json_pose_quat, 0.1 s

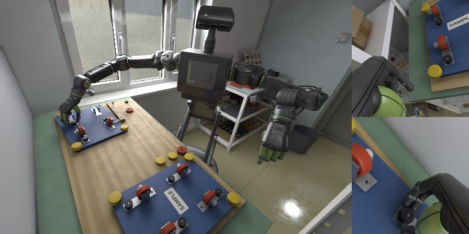R 492 -578 46, 0 0 -100, 98 -20 0, 26, tips 15 25 124, 24 67 125, 6 67 124, -10 41 57, -22 40 52. L 477 332 176, 0 0 -100, -99 17 0, 14, tips 15 -26 124, 15 -67 125, 6 -43 74, -9 -40 66, -21 -39 59. Base. Camera 972 176 565, -81 -28 -52, -37 93 8
{"right": {"position": [0.492, -0.578, 0.046], "rotation": [0.000, 0.775, 0.632, 0.002], "gripper": 0.026, "thumb": [0.015, 0.025, 0.124], "index": [0.024, 0.067, 0.125], "middle": [0.006, 0.067, 0.124], "ring": [-0.010, 0.041, 0.057], "little": [-0.022, 0.040, 0.052]}, "left": {"position": [0.477, 0.332, 0.176], "rotation": [0.001, -0.644, 0.765, 0.002], "gripper": 0.014, "thumb": [0.015, -0.026, 0.124], "index": [0.015, -0.067, 0.125], "middle": [0.006, -0.043, 0.074], "ring": [-0.009, -0.040, 0.066], "little": [-0.021, -0.039, 0.059]}, "base": [0.000, 0.000, 0.000]}

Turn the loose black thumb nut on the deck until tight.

{"right": {"position": [0.491, -0.578, 0.046], "rotation": [0.004, 0.673, 0.739, 0.000], "gripper": 0.024, "thumb": [0.015, 0.030, 0.124], "middle": [0.006, 0.066, 0.125], "ring": [-0.010, 0.041, 0.066], "little": [-0.021, 0.039, 0.059]}, "left": {"thumb": [0.014, -0.026, 0.124], "index": [0.014, -0.068, 0.125], "little": [-0.021, -0.039, 0.060]}}
